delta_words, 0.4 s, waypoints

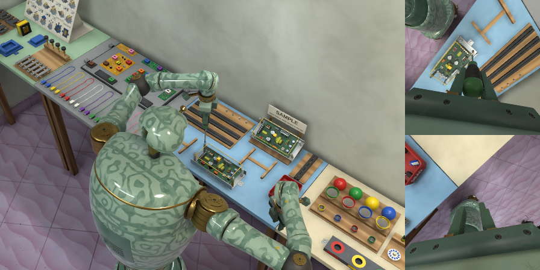R 323 1481 882, 1 100 1, 39 0 -92, 28. L 49 1376 1323, 1 100 0, 16 0 99, 29. Base. Camera 1602, 2 75 67, 100 -2 0

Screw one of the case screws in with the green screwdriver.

R right 0 tipaway 0 L down 1 away 3 ccw 37 close 10 B500500500
